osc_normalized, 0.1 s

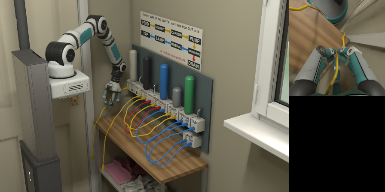R 475 330 925, -34 -2 -94, 23 97 -10, 17, tips 0 -17 146, 16 -5 146, 10 13 146, -10 14 146, -16 -5 146. Base. Camera -578 -1834 1956, 48 79 -38, 85 -52 -1

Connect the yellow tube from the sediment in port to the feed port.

[-0.009, -0.006, -0.001, 0.000, 0.000, 0.000, 0.82, 0.000, 0.023, 0.004, -0.012, 0.009, 0.002, -0.012, -0.016, 0.002, 0.017, -0.014, 0.002, 0.017, 0.008, 0.002, 0.000, 0.000, 0.000]
